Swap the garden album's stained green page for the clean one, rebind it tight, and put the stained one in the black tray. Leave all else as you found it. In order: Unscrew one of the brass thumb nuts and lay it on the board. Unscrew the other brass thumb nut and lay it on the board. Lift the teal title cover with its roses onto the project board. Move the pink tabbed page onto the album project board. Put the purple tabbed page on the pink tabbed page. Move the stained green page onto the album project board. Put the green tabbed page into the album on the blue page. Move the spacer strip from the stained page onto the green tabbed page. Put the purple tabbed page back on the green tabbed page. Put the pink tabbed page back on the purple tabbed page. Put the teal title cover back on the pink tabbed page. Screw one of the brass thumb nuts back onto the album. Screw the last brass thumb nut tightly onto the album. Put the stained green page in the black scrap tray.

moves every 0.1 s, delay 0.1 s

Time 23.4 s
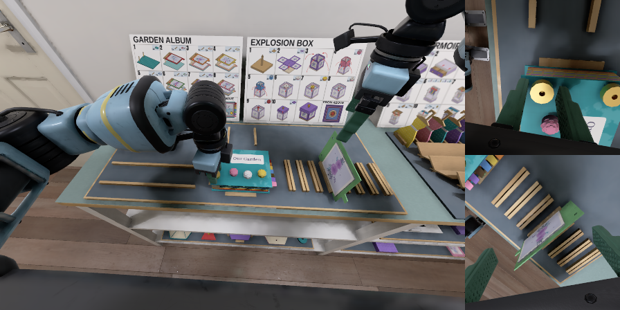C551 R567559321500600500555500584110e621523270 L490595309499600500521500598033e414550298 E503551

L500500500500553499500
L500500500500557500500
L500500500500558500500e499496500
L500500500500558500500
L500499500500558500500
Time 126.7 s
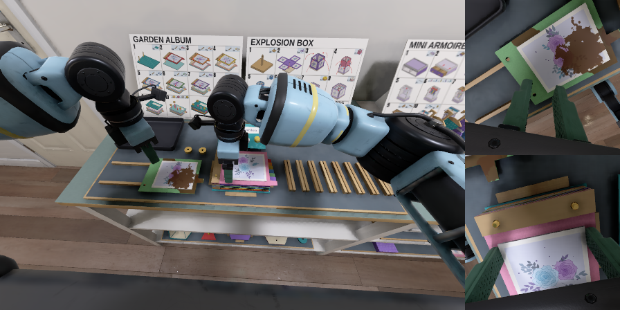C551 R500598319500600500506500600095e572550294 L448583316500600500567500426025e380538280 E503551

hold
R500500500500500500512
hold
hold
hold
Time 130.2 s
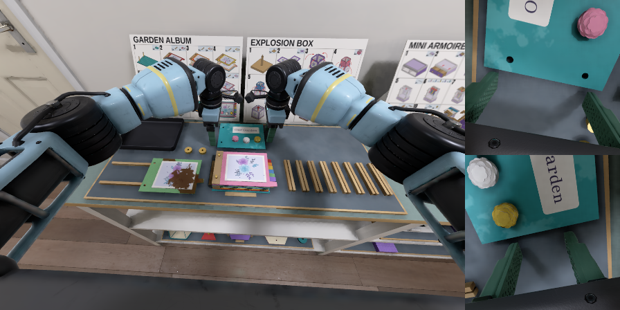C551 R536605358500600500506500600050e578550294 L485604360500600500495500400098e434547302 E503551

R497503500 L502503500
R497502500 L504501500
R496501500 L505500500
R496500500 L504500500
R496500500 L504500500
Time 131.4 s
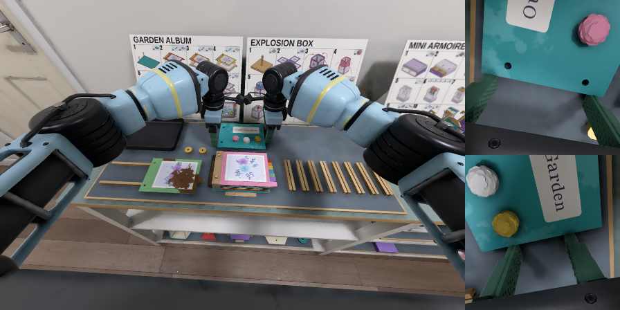C551 R535606358501600500506500600050e576551294 L487605360499600500495500400098e437548302 E503551

R495487498e502491501 L504487498e497491500
R496477490e512487499 L505478490e489486500
R497470479 L506470479
R497472466 L506473466
R497482457 L506481457500500498500
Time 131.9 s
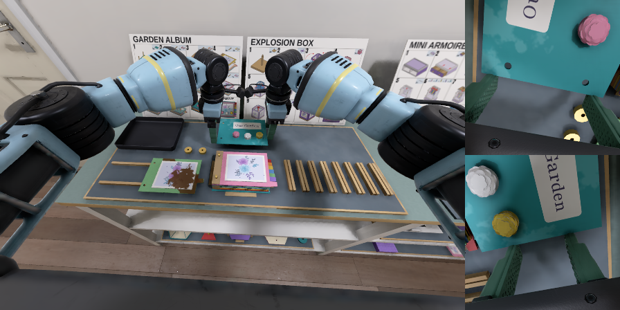C551 R535596354501600500506500600050e581546293 L487596355499600500495500400098e432542302 E503551

R497491453 L506490453
R498496452e529502489 L506496452e477499496
R498499452 L506499452e481499496
R498500454 L506500454e484501496
R497505461 L505504462
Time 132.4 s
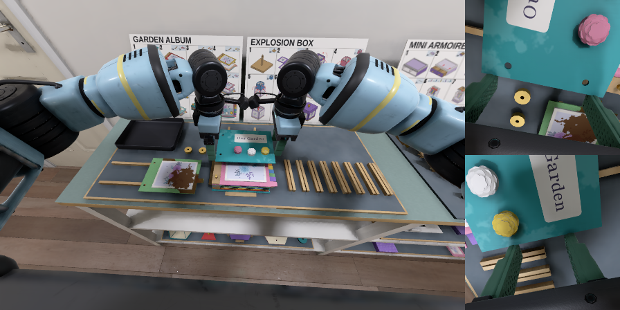C551 R536591330502600501506499600050e598546287 L488591331499600501495501400098e418541300 E503551

R497508472 L505508472
R497506485 L505506485
hold
hold
R496500499
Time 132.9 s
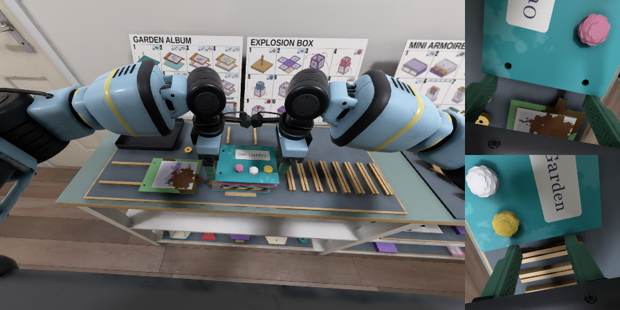C551 R536594318502600501506499600050e604548284 L488593319499600500495500400098e414543299 E503551

hold
L504499499
R495499499 L503499499
R492499499 L500500499
R488499500 L496500499
R488500500 L496500499
R490501500 L498501499
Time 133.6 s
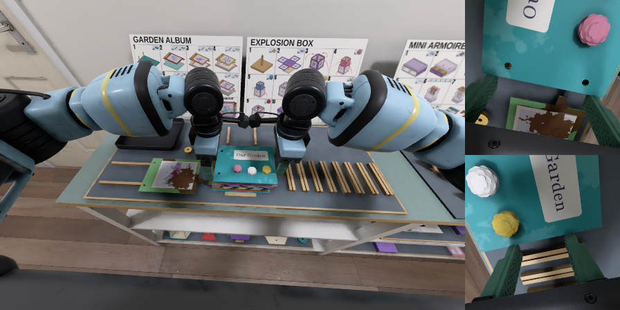C551 R534594317501600500506500600050e602549285 L486594319499600500495500400098e412543298 E503551

R493504500 L501504499
R495507500 L502507499
R495510500 L503510499
R496511500 L504511499
R496507500 L504507499
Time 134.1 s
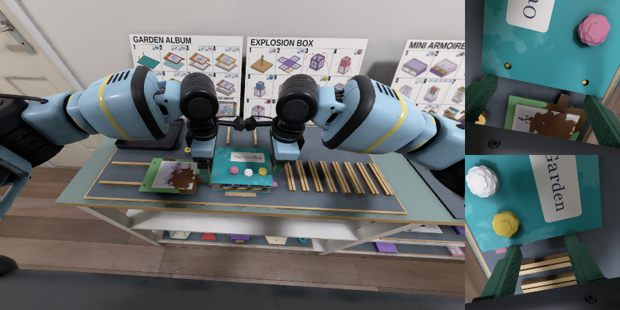C551 R533596317502600500506500600050e601550286 L485596319499600500495500400098e411545298 E503551

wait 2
R496499500 L504501499
R496498500
hold
L504500500
L504501500
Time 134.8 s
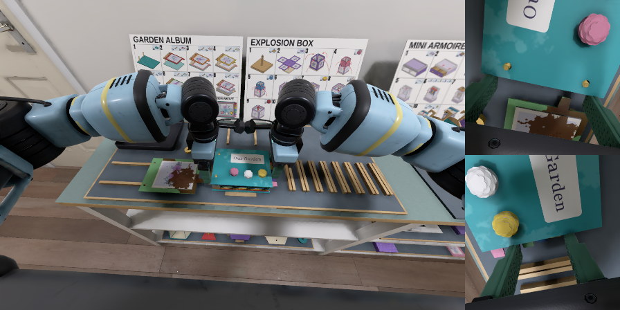C551 R533599318502600500506500600050e601551286 L485598319499600500495500400098e411545298 E503551

hold
R495500500 L503500500
hold
L504500499
R496500500
R496501500 L504501499
R496502500 L504502499
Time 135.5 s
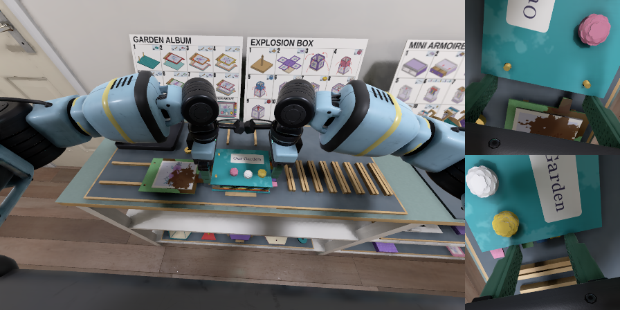C551 R532599318502600500506500600050e601551286 L485598320499600500495500400098e411546297 E503551

hold
hold
hold
R501502499 L500501499
R505501499 L496500499
R505496500 L495495500
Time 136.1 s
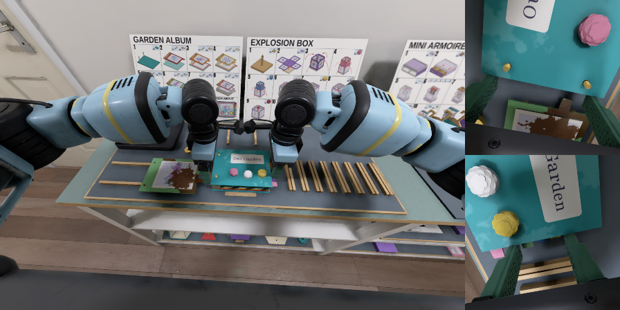C551 R533599318501600500505500600050e601551285 L485599319500600500495500400098e411546297 E503551

R502488500 L498488500
R500482500 L499482500
R501479499 L499480501500498500500e501486501
R508479496 L498484507500488500500
R518479492500500500540e516487492 L495490514500475500460
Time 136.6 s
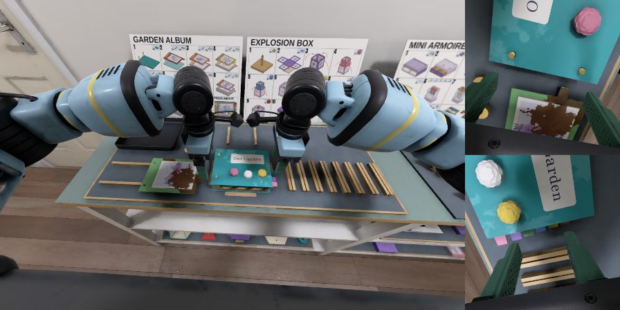C551 R534593317500600500506500600050e603549285 L483593319500600500496500400098e409542297 E503551

R528478487500500500540e526486485 L492496523500460500460
R535476483500500500540 L489500529500449500460
R539477481499500500540 L488504531500444500463
R539479481499500499530e533481472 L488510530500445500500e502503501
R539480481e532480470 L491521524500455501500
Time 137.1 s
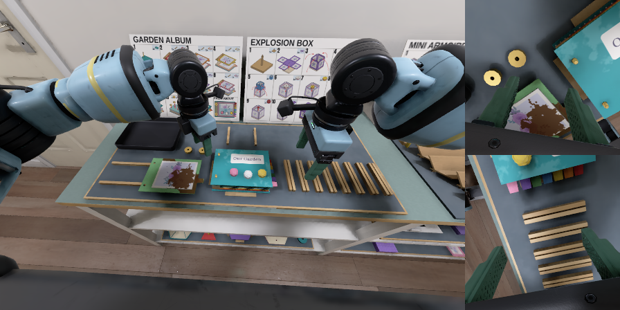C551 R549580310500600500506500600094e616542276 L479590332500600500568500427046e409541297 E503551

R537482481500500500500e529489469 L494527517501468501500
R531490485e523496473 L497519509501483500500
R522496490
R511499494 L499500501
hold
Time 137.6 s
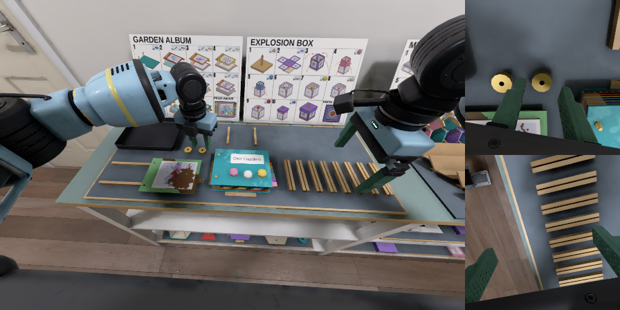C551 R567572301500600501506499600110e630536261 L476599340500600500595500470038e411545297 E503551

hold
hold
L500504500
L500509499
L500513499
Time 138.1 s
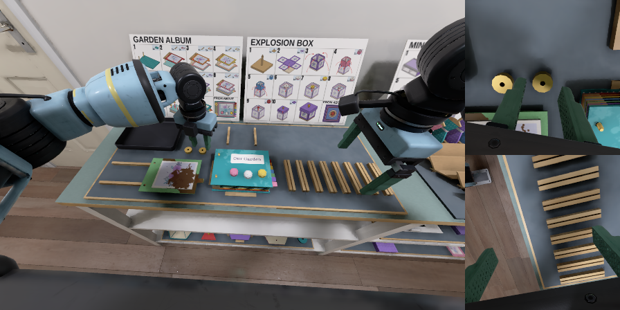C551 R568572300500600500506500600110e631536261 L476600340500600500595500469038e411545297 E503551

L500513500
L500510500
L500507500
L500504500
hold
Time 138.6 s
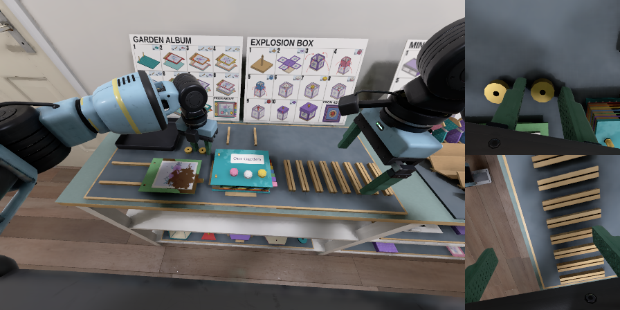C551 R568572300500600500506500600110e631536261 L476605340500600500595500469038e411548297 E503551

hold
L500500500500500500476
hold
hold
hold
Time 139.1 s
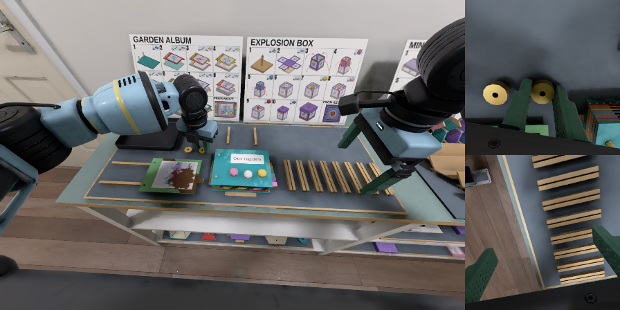C551 R568572300500600500506500600110e631536261 L476606340500600500595500469025e411549297 E503551

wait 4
L500493500
L500484500
L500477500
L500473500500498500500
L502472498499489500500
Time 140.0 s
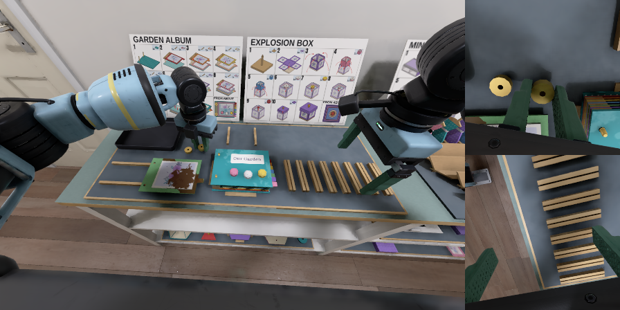C551 R568572300500600500506500600110e631536261 L476600340500600501595500469025e411546297 E503551

L504475496500479500500e503486502
L507485493500466500500e502490501
L508495491500456500500e501497500
L509500490500452500500e503501501
L509501490500451500500e503501501
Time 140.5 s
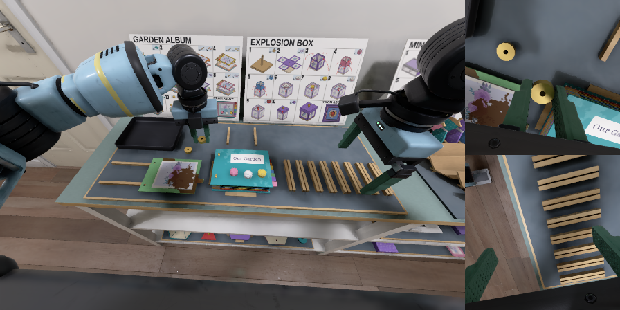C551 R568572300500600500506500600110e631536261 L478590337500600500598500518025e411541298 E503551

L509500490500451500500e503501501
L509500490500451500500e504501501
L509500490500451500500e504502501
L508500491500453500500e503501501
L506504492500462500500e503503501
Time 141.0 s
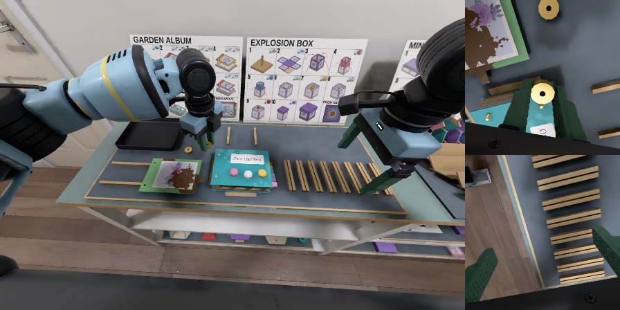C551 R568573300500600500506500600110e631537261 L483590332500600500544500590025e413542298 E503551

L505506494500472500500e501503500
L503505497500485500500
L501502500500495500500
hold
hold
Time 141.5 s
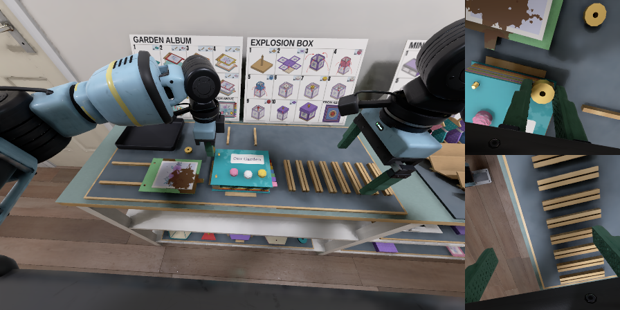C551 R568573300500600500506500600110e631537261 L485592329500600500501500600025e414543299 E503551

hold
L505500499500498500500
L511501499500496500500
L514501499500496500500
L512502500500497500500
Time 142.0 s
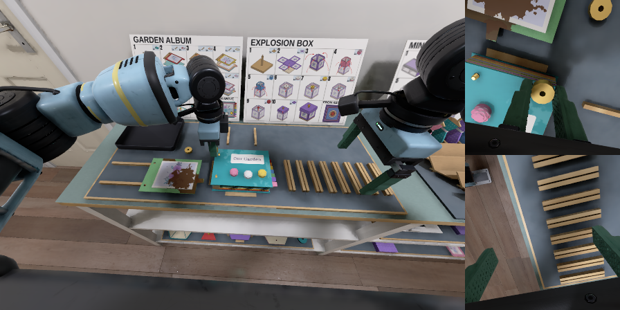C551 R568573300500600500506500600110e631537261 L488592329500600500498500600025e416543299 E503551

L507503500501498500500
L502505500
L500506500
L500507500
hold
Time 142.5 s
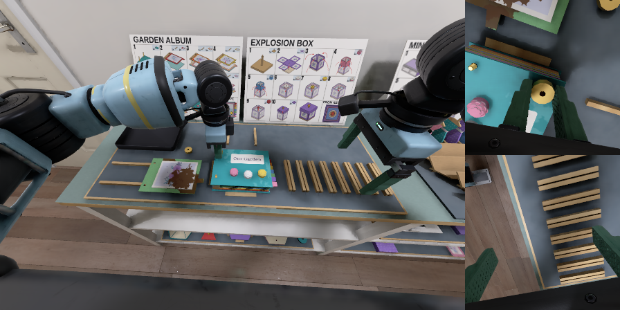C551 R568573300500600500506500600110e631537261 L491595329500600500495500600025e419544300 E503551

hold
hold
L500502500500524500500
L500502500499549500500e500498500
L500502500499558500500
L500502500500559500500
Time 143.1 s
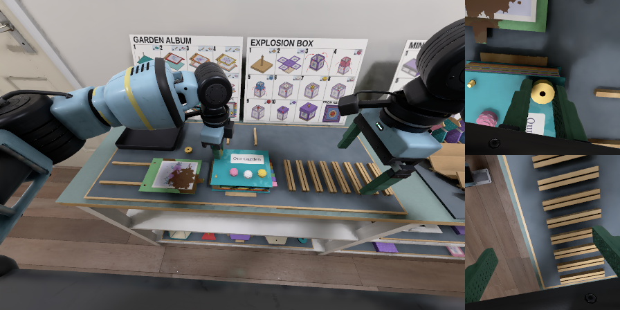C551 R568573300500600500506500600110e631537261 L491595329500600500530500595025e419544300 E503551

L500502500500560500500e499498500
L500502500499559500500
L500502500499559500500
L500502500500559500500e500499500
L500502501500559500500
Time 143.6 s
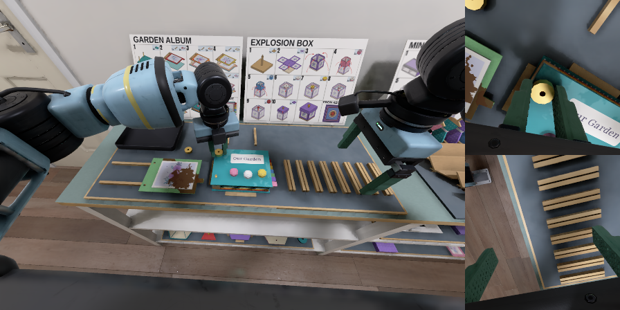C551 R568572300500600500506500600110e631536261 L491595329500600500599500515025e419544300 E503551

L500502501500559500500
L500502500500559500500e502498501
L500502500500560500500
L500502500500560500500
L501502500500559500500e500499500
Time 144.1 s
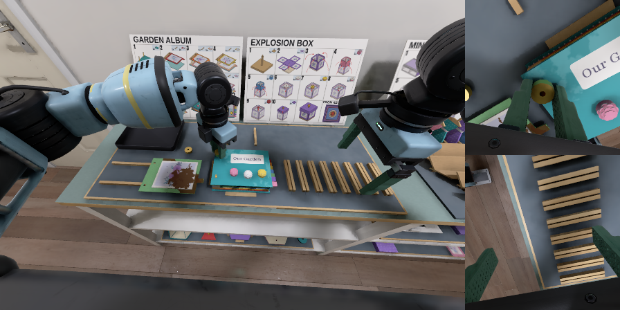C551 R568572300500600500506500600110e631537261 L491595329500600500557500418025e419543300 E503551

L501502500500559500500
L501502500500559500500
L500502500500559500500e500499500
L500502500500559500500
L500502500500559500500
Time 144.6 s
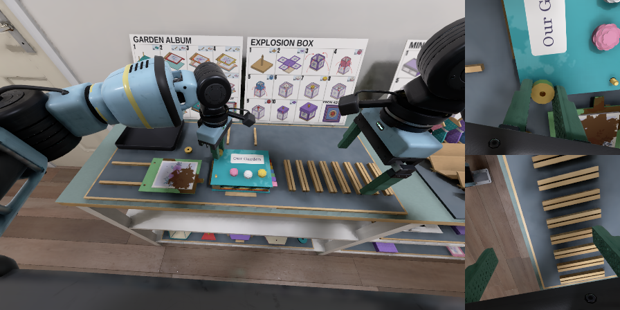C551 R568572300500600500506500600110e631536261 L491595329500600500452500412025e419542300 E503551

L500502500500559500500e500499500
L500502500500560500500
L500502500500560500500
L500502500500559500500e500499500
L500502500500559500500
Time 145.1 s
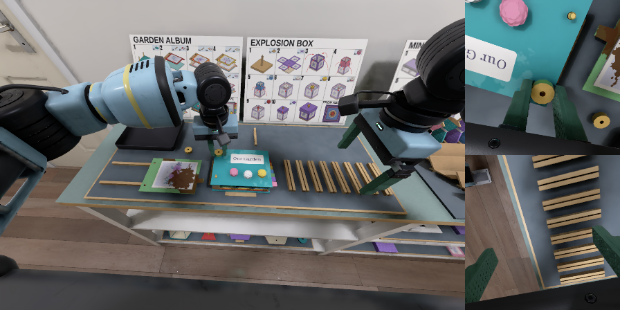C551 R568573300500600500506500600110e631537261 L491595329500600500400500505025e419542300 E503551

L500502500500559500500
L500502500500555500500
L500502500500534500500
L500502500500512500500e499497500
hold
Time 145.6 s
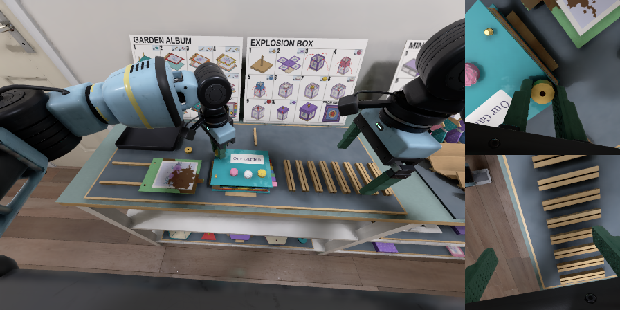C551 R568573300500600500506500600110e631537261 L491595329500600500446500584025e419542300 E503551

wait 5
L500500500
hold
hold
hold
L500500500500500500510
L500500500500500500508
hold
hold
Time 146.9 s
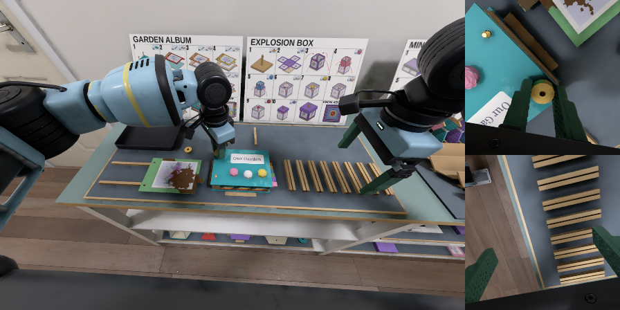C551 R568572300500600500506500600110e631536261 L491595329500600500447500585025e419541300 E503551

hold
hold
L500500500500491500500
L500501500500469500500
L500502500500450500500
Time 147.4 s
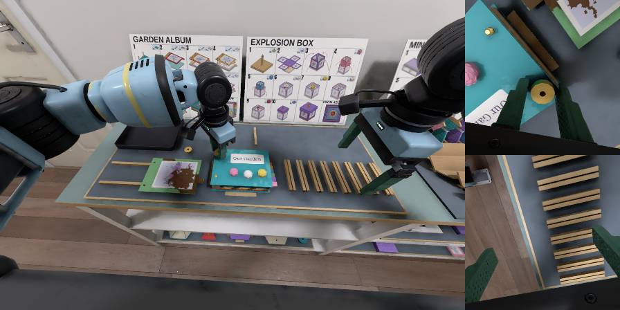C551 R568572300500600500506500600110e631536261 L491595329500600500438500578033e419541300 E503551

L500502500500443500500e500499500
L500500500500442500500
L500499500500441500500
L500500499500441500500e500500500
L499500500500442501500
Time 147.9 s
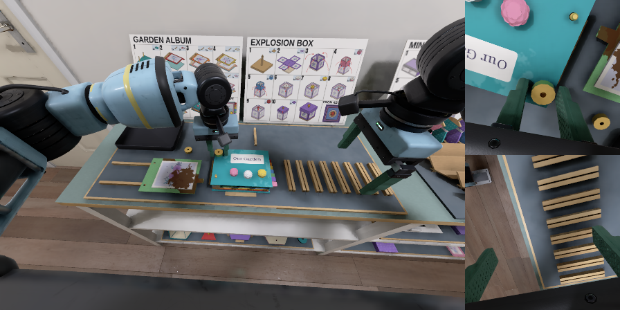C551 R568572300500600500506500600110e631536261 L491595329501600500402501481033e419542300 E503551

L500500500500442500500
L500501500500442500500e500500500
L500500500500442500500
L500499500500442500500
L500500500500442500500e500500500
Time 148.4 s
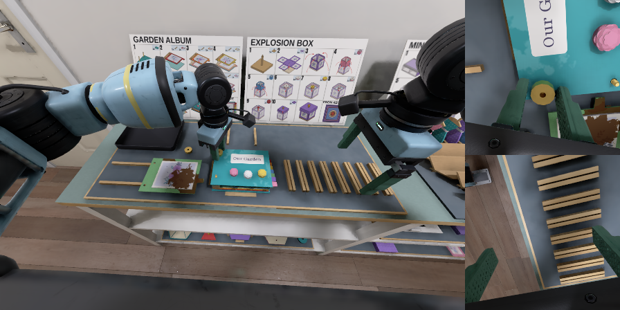C551 R568572300500600500506500600110e631536261 L491595329500600500472500404033e419542300 E503551

L500500500500441500500
L500500500500441500500
L500500500500442500500e500500500
L500500500500442500500
L500500500500442500500
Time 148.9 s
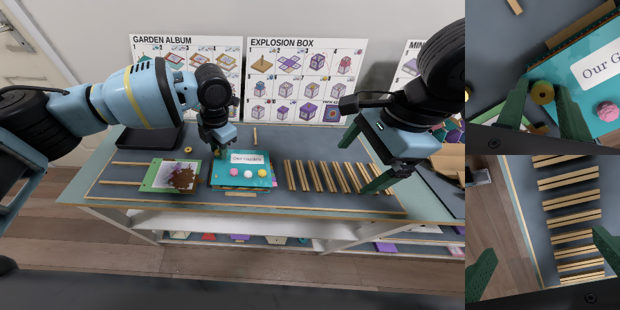C551 R568572300500600500506500600110e631536261 L491595329500600500574500433033e419543300 E503551

L500500500500442500500e500499500
L500499500500442500500
L500499500500442500500
L500500500500442500500e500501500
L500500500500442500500
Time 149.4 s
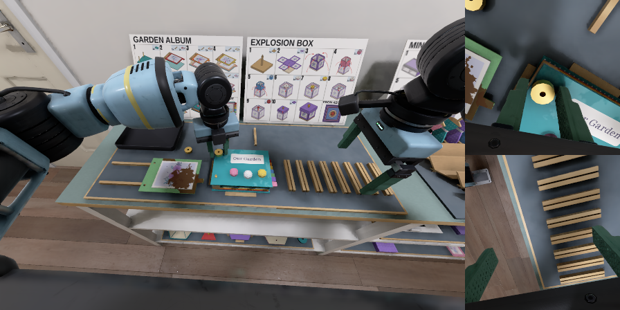C551 R568572300500600500506500600110e631536261 L491595329500600500593500536033e419543300 E503551

L500500500500442500500
L500501500500441500500e499499500
L500501500500441500500
L500499500500451501486
L500499500500474500500
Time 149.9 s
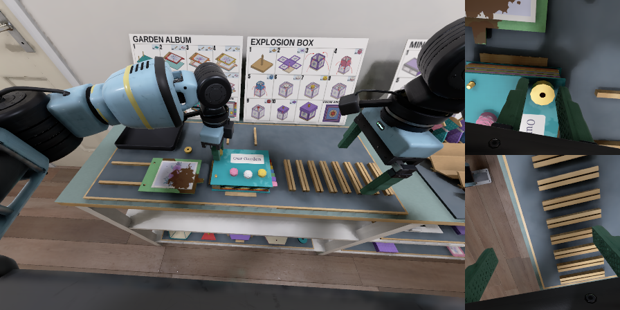C551 R568572300500600500506500600110e631536261 L491595329500600500511500599032e419543300 E503551

hold
hold
L500500500500509500500
L500500500500532500500
L500501500500551500500e500497500
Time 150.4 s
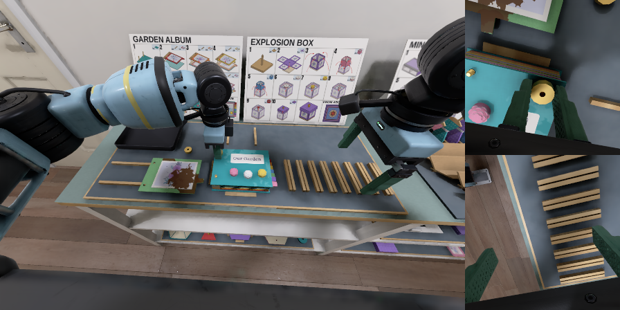C551 R568572300500600500506500600110e631536261 L491595329500600500509500600025e419544300 E503551

L500501500500557500500
L500501500500558500500
L500501500500558500500e500499500
L500501500500558500500
L500501500500558500500
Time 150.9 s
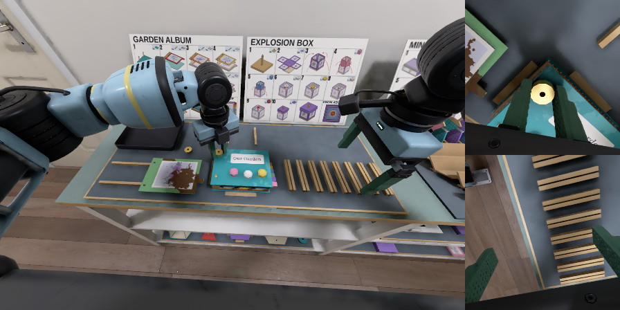C551 R568572300500600500506500600110e631536261 L491595329500600500592500539025e419543300 E503551

L500501500500558500500e500498500
L500501500500559500500
L500501500500559500500
L500501500499558500500e500499500
L500501500499558500500
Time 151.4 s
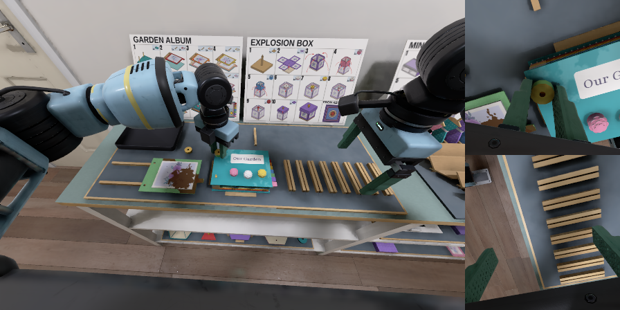C551 R568573300500600500506500600110e631536261 L491595329500600500575500434025e419543300 E503551

L500501500500558500500
L500501500500558500500e499499500
L500501500499558500500
L500501500499558500500
L500501500500559500500e500498500
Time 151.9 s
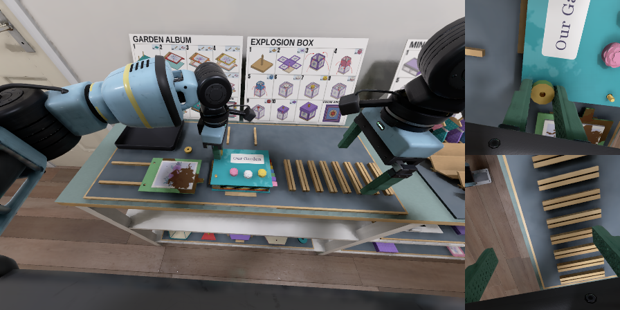C551 R568572300500600500506500600110e631536261 L491595329500600500476500403025e419542300 E503551

L500501500500559500500
L500501500500558500500
L500501500500558500500e500499500
L500501500499558500500
L500501500499558500500
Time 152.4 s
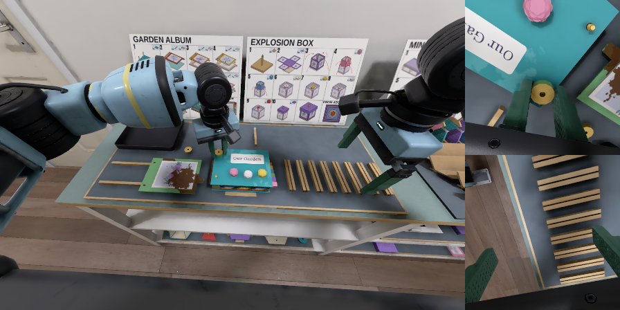C551 R568572300500600500506500600110e631536261 L491595329500600500402500479025e419542300 E503551

L500501500500558500500e500499500
L500501500500558500500
L500501500500559500500
L500501500500550500500
L500501500500526500500e500498500
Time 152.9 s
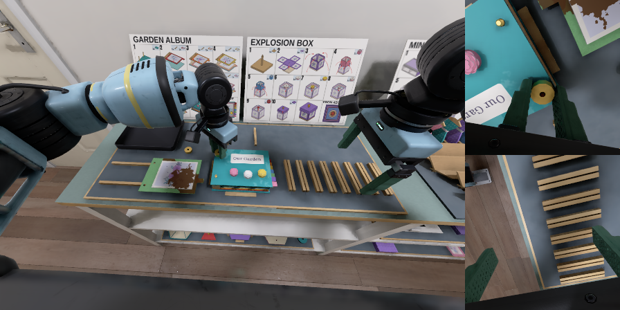C551 R568572300500600500506500600110e631536261 L491595329500600500436500577025e419542300 E503551

L500501500500507500510
L500501500500501500508
hold
hold
L500499500500490500500
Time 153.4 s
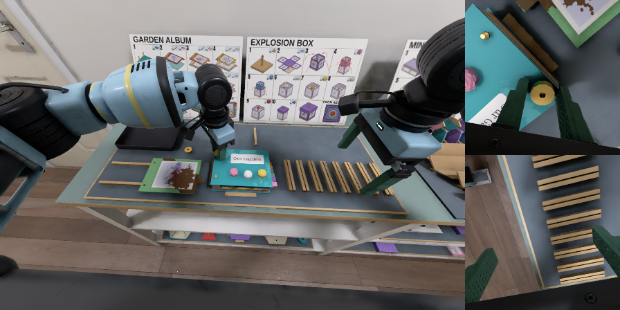C551 R568572300500600500506500600110e631536261 L491596329500600500448500585033e419541300 E503551

L500499500500468500500
L500500500500450500500e500500500
L500500500500443500500
L500500500500442500500
L500500500500441500500e499499500
